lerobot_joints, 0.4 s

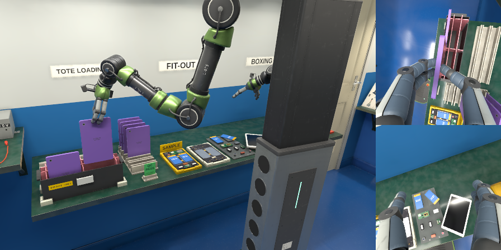R joints 15 -6 117 48 -79 73, 556 -242 1118, 65 -4 -76, -13 -99 -5, 126, tips 0 -75 146, 12 74 147, -12 74 147. L joints 57 8 116 12 -90 127, 321 636 1147, -20 32 -93, 97 16 -15, 2, tips 0 10 144, 12 -10 146, -12 -10 147. Torso joints 831. Base. Camera -756 679 1542, 86 -36 -37, -37 -93 3
{"right_j1.pos": 14.6, "right_j2.pos": -6.2, "right_j3.pos": 117.3, "right_j4.pos": 48.1, "right_j5.pos": -79.3, "right_j6.pos": 73.2, "right_grip.pos": 100, "right_thumb_x.pos": 0.0, "right_thumb_y.pos": -74.9, "right_thumb_z.pos": 145.6, "right_index_x.pos": 11.5, "right_index_y.pos": 73.6, "right_index_z.pos": 146.7, "right_middle_x.pos": -11.5, "right_middle_y.pos": 73.6, "right_middle_z.pos": 146.7, "left_j1.pos": 57.2, "left_j2.pos": 8.0, "left_j3.pos": 115.9, "left_j4.pos": 12.1, "left_j5.pos": -89.5, "left_j6.pos": 127.2, "left_grip.pos": 2, "left_thumb_x.pos": 0.0, "left_thumb_y.pos": 9.8, "left_thumb_z.pos": 144.4, "left_index_x.pos": 11.5, "left_index_y.pos": -9.6, "left_index_z.pos": 146.2, "left_middle_x.pos": -11.5, "left_middle_y.pos": -9.6, "left_middle_z.pos": 146.6, "t1.pos": 830.8, "forward.pos": 0.0, "left.pos": 0.0, "turn_left.pos": 0.0}

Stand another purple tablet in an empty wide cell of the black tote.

{"right_j1.pos": 14.6, "right_j2.pos": -6.2, "right_j3.pos": 117.3, "right_j4.pos": 48.1, "right_j5.pos": -79.3, "right_j6.pos": 73.2, "right_grip.pos": 100, "right_thumb_x.pos": 0.0, "right_thumb_y.pos": -74.8, "right_thumb_z.pos": 145.6, "right_index_x.pos": 11.5, "right_index_y.pos": 73.6, "right_index_z.pos": 146.8, "right_middle_x.pos": -11.5, "right_middle_y.pos": 73.6, "right_middle_z.pos": 146.8, "left_j1.pos": 56.9, "left_j2.pos": 5.7, "left_j3.pos": 112.5, "left_j4.pos": 12.0, "left_j5.pos": -83.9, "left_j6.pos": 126.2, "left_grip.pos": 0, "left_thumb_x.pos": 0.0, "left_thumb_y.pos": -17.2, "left_thumb_z.pos": 127.5, "left_index_x.pos": 11.5, "left_index_y.pos": 14.4, "left_index_z.pos": 133.2, "left_middle_x.pos": -11.5, "left_middle_y.pos": 15.0, "left_middle_z.pos": 133.8, "t1.pos": 830.8, "forward.pos": 0.0, "left.pos": 0.1, "turn_left.pos": 0.0}
